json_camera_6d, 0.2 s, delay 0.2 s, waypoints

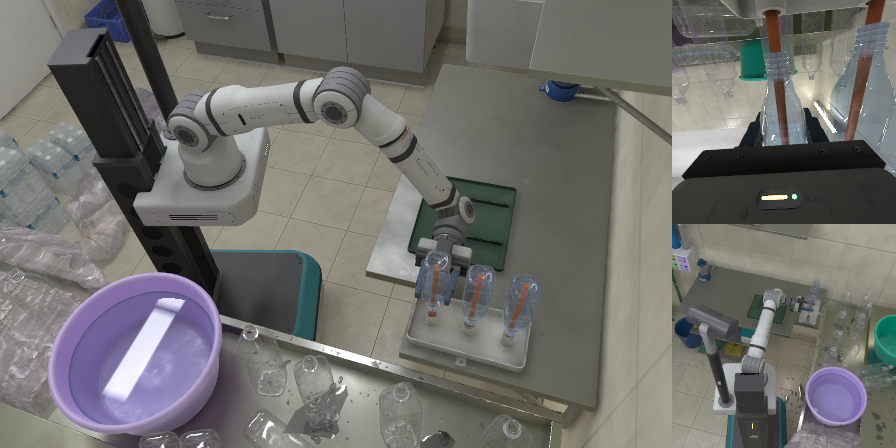R 197 144 1123, -33 76 -56, 94 21 -26, 49. Camera 1892, -8 -62 -78
{"arm": {"position": [0.197, 0.144, 1.123], "rotation": [0.082, 0.618, 0.782, 0.941, 0.210, -0.264], "gripper": 0.049}}

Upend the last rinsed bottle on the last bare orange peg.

{"arm": {"position": [0.197, 0.152, 1.132], "rotation": [0.085, 0.611, 0.787, 0.941, 0.210, -0.264], "gripper": 0.061}}
